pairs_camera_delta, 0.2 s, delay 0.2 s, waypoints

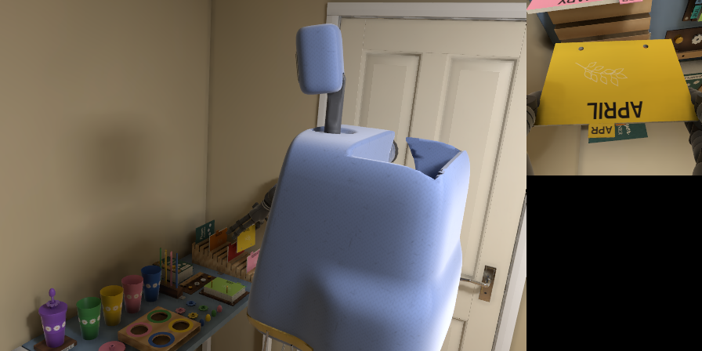R -91 263 2183, -57 67 48, -60 6 -80, 146, tips 0 -82 176, 15 80 177, -15 94 177. Base. Camera 1034, 6 -96 -26

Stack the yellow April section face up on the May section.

position x=-5 y=-18 z=-22 rotation rx=-11.0 ry=+8.0 rz=-1.2 grip=-15 thumb thumb_x=+0 thumb_y=+7 thumb_z=+2 index index_x=+0 index_y=-9 index_z=+2 middle middle_x=+0 middle_y=+0 middle_z=-1 | base forward=+0 left=+0 turn_left=+0.0
